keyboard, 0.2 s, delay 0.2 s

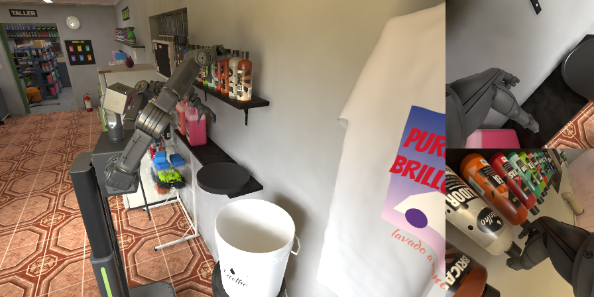R 36 94 1163, 95 -10 30, -30 1 95, 31, tips 12 9 104, 13 69 105, 5 37 62, -8 34 55, -18 32 50. L -96 474 1392, 0 100 0, -97 0 -26, 81, tips 13 10 103, 18 -89 104, 3 -89 105, -11 -90 102, -24 -88 86. Camera 714, 0 42 91, 100 0 0

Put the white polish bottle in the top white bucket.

-
